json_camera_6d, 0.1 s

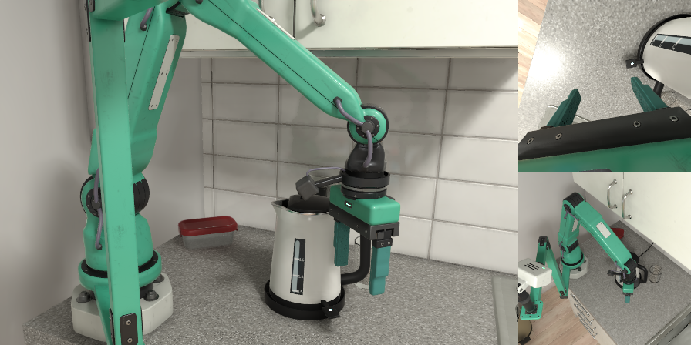R 147 147 646, -1 97 24, -35 -23 91, 84. Camera 430, 1 -97 -24
{"arm": {"position": [0.147, 0.147, 0.646], "rotation": [-0.936, 0.076, -0.343, -0.352, -0.225, 0.909], "gripper": 0.084}}

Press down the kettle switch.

{"done": true}
